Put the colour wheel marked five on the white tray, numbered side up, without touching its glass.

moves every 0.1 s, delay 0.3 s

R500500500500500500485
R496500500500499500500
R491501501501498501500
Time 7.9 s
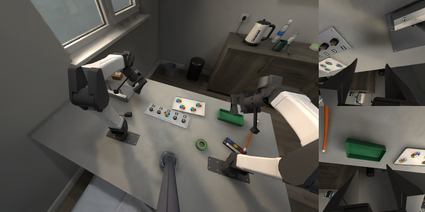C555 R614631331503589545401509488075 L463633379531590529442494581075

R479501503502495502500
R465502505503492503500
R454503506503489503500
R450504506503489503500
R449504506504489503500
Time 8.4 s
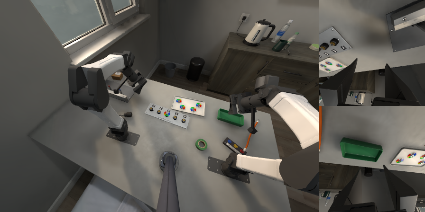C555 R606632333498588547402507482060 L463633379531590529442494581075

R448504506504489504500
R446503506503489504500
R446502507503490503500
R447503507503491502500
R448504507503491502500
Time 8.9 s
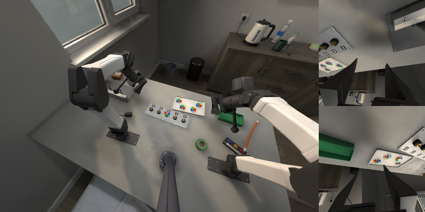C555 R581633336483585550407503464060 L463633379531590529442494581075

R448505507503491503500
R448505507503492503500
R446503507503492503500
R446502507502493502500
R446501507502494502500
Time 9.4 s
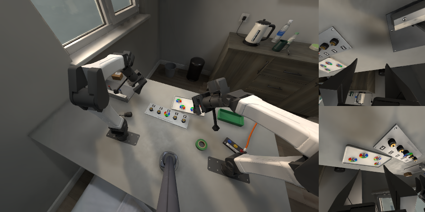C555 R555635339471581550414501450060 L463633379531590529442494581075

R446503507502494502500
R448506507502495501500
R452510507501496501500
R459512507
R470511505
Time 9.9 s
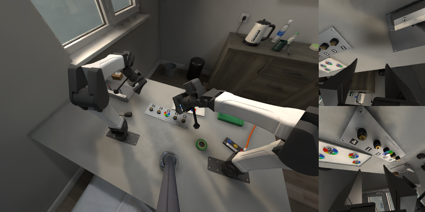C555 R530637342463579550419500441060 L463633379531590529442494581075

R481508504
R488506503
R494504503
R496503502
R497501502501500500500
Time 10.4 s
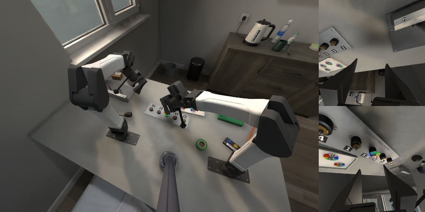C555 R517641344462579549421500439060 L463633379531590529442494581075

hold
hold
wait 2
R498505500
R497510499501500499500
R496514498
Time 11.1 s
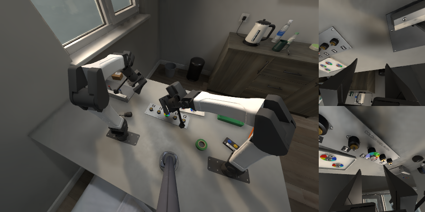C555 R516642345462578549421500439060 L463633379531590529442494581075

R496515497501500498500
R498512497
R499508498
R499505499
hold
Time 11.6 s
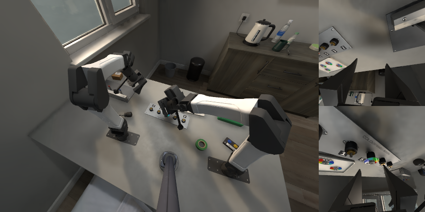C555 R515647344463578551421502439060 L463633379531590529442494581075

R500504499500500500500
hold
hold
hold
hold
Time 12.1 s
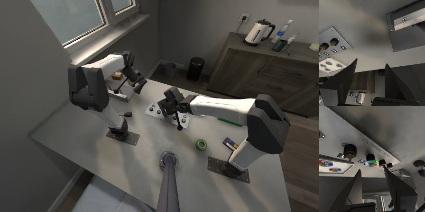C555 R515648344463578551421502439060 L463633379531590529442494581075

hold
hold
R499502499
R499503499
R499503499
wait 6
R499503499
R499504499500500500460
R499504500500500500460
R500503500500500499460
R499502499500500499477
hold
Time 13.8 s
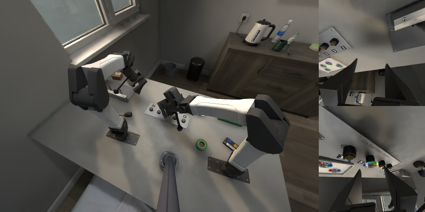C555 R514649343463578551421502439047 L463633379531590529442494581075

R499501499500500500495
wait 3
R499498499
R499494499
R499491499
R499489499
R498487500
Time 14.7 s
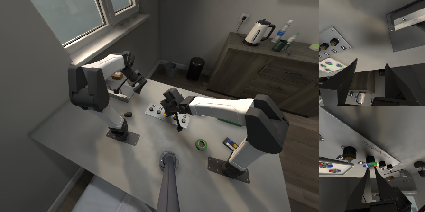C555 R514649343464578551421503439015 L463633379531590529442494581075

R498486500
R498487500
R498490499
R498493499
R498495500
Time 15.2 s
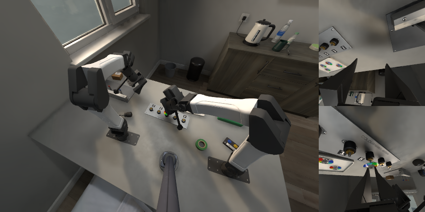C555 R514645344464578551421503439015 L463633379531590529442494581075

hold
hold
R503496504500501501500
R509496507500502501500
R518496512500503501500
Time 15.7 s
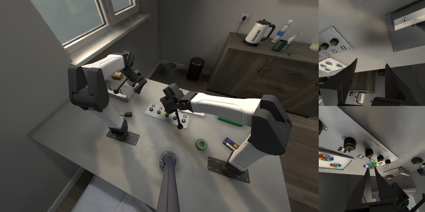C555 R514643344464578551421503439015 L463633379531590529442494581075

R527497517501505500500
R537498523501507500500
R543498527500508500500
R545498528500508500500
R544499527500508500500
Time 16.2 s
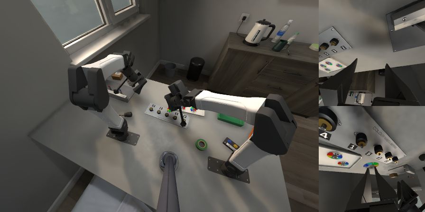C555 R522642349466578553417502444015 L463633379531590529442494581075

R544499526500508500500
R544499526501507501500
R540505526501507501500
R534512523500506500500
R521517514
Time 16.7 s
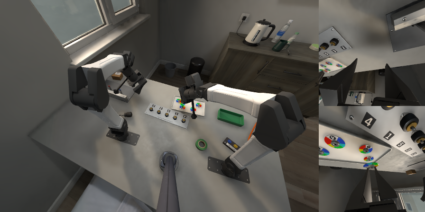C555 R544642362474578556410502456015 L463633379531590529442494581075

R511518507
R505513503
R502509502
R501506501
hold
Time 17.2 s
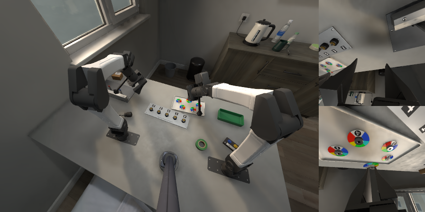C555 R556649370478578558408502462015 L463633379531590529442494581075

hold
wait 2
R501507500
R500512501
R500515500
R502515500
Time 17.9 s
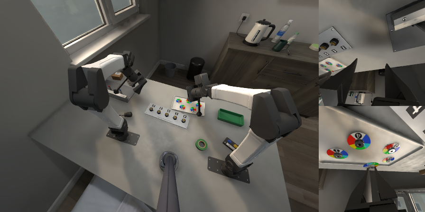C555 R556650370478578559408503462015 L463633379531590529442494581075

R502512500
R500508500
R500505501
hold
hold
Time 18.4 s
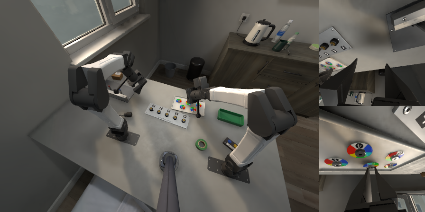C555 R556655370478578558408502462015 L463633379531590529442494581075

hold
hold
R500501500
R500500500500500500510
R500500500
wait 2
R501499500
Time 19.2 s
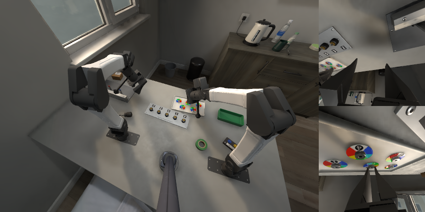C555 R555656370478578559408503461025 L463633379531590529442494581075

R500495500
R499490500500500500515
R501483499
R500476496500500500531
R502470492
R504467489
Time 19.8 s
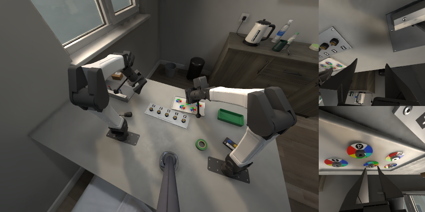C555 R555653370478578558408503461040 L463633379531590529442494581075

R505468485
R504473482
R504479485
R503485488
R502492492
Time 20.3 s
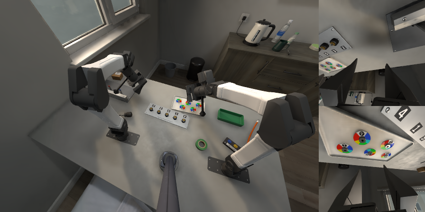C555 R557639364478578558408503461060 L463633379531590529442494581075

hold
hold
hold
hold
hold
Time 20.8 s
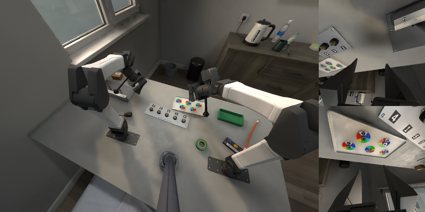C555 R558636361478578558408502461060 L463633379531590529442494581075

hold
hold
hold
hold
hold
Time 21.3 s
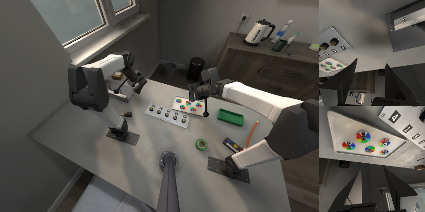C555 R558636361478578558408502461060 L463633379531590529442494581075

hold
hold
hold
hold
hold
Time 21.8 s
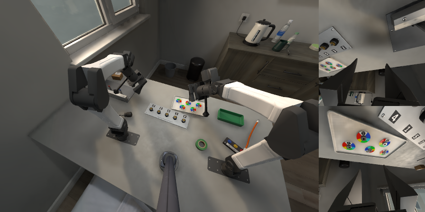C555 R558636361478578558408502461060 L463633379531590529442494581075

done
